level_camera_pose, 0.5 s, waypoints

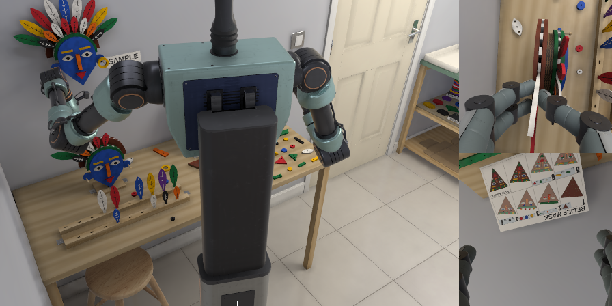R 127 753 1524, -35 60 72, -93 -12 -35, 126, tips 0 -75 146, 12 74 147, -12 74 147. L -552 896 1405, 19 96 21, 55 7 -83, 0, tips 0 8 145, 12 -6 146, -12 -8 146. Base. Camera 1979, 1 58 81, 100 -1 0
R532688631465560572407488465126t500500500i500500500m500500500 L362724601519596521555507417000t500500500i500500500m500500500 B500500500

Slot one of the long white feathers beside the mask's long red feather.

L363727602520596520554506416000t500481490i500518491m500515493
